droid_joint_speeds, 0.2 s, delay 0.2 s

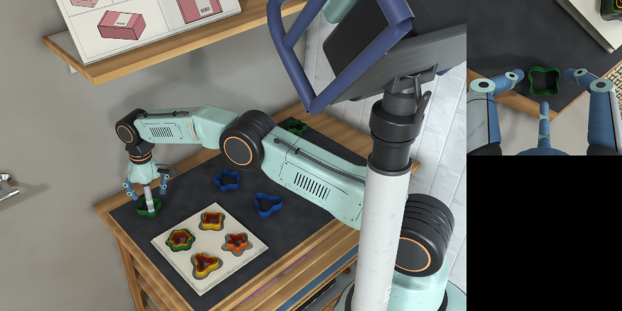R joints -18 66 39 -2 71 -76, 656 220 916, -1 0 -100, -9 100 0, 74, tips 0 -45 146, 39 22 147, -39 22 147. Torso joints 312. Base. Camera -254 628 1823, 62 -49 -62, -64 -77 -3

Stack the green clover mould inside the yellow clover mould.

[0.00, 0.06, -0.01, 0.00, -0.04, 0.00, 0.55, 0.000, 0.022, 0.000, -0.026, -0.016, 0.000, 0.023, -0.018, 0.000, 0.000, 0.000, 0.000, 0.00]
